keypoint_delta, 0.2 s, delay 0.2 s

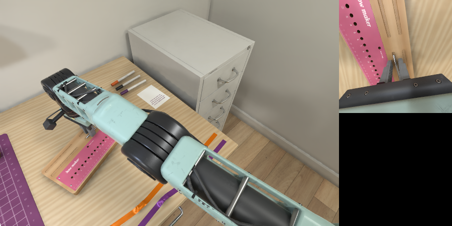R -295 566 377, -2 100 1, -89 -2 46, 17. Camera 1352, -1 78 63, 100 1 0

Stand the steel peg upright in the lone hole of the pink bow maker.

R500504500496499502504499498
